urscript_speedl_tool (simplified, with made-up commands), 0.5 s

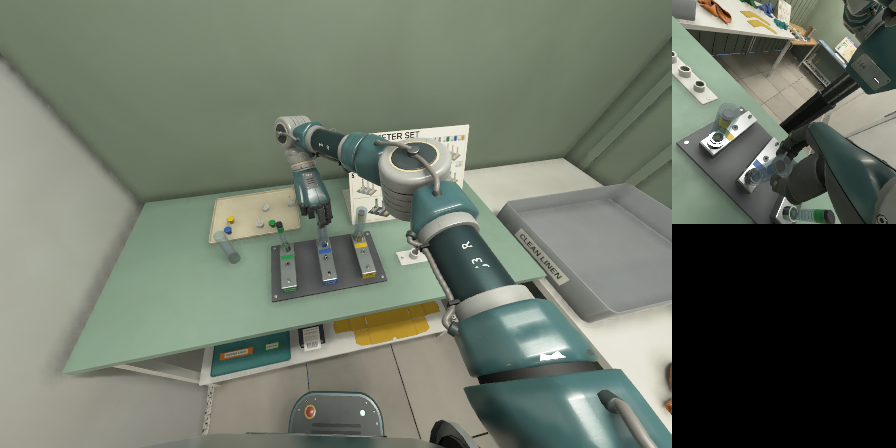R -43 460 409, 0 100 -1, 39 -1 -92, 24, tips 16 28 124, 24 68 126, 5 66 125, -10 43 56, -22 42 51. Base. Camera 1478, 0 77 64, 100 0 0

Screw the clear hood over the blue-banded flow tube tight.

speedl(in_tool([0.000, 0.001, 0.001, -0.01, 0.01, 1.99]), a=5)
rq_move(231)
set_thumb([-0.002, -0.002, 0.002])
set_index([-0.001, -0.003, -0.002])
set_middle([0.000, 0.000, 0.000])
set_ring([0.000, 0.000, 0.000])
set_little([0.000, 0.000, 0.000])
set_base([0.000, 0.000, 0.000])
